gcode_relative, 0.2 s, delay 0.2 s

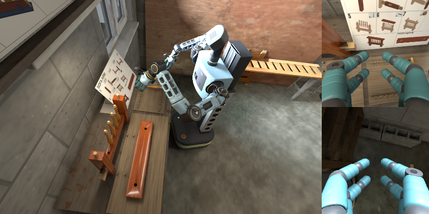R 270 -439 741, 45 0 -90, 0 -100 0, 19, tips 18 -18 131, 19 18 131, -19 17 131, -19 -17 131. L 568 103 1043, 51 -26 -82, -36 -93 7, 23, tips 18 19 131, 19 -19 131, -19 -19 131, -19 19 131. Base. Camera 573 805 1742, -14 -59 -80, -99 16 5

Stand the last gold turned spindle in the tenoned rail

T1 G91 G1 X0.0 Y-0.3 Z-0.2
T2 G91 G1 X-17.1 Y-39.2 Z-18.7 A2.8 B5.4 C0.9 S22.7
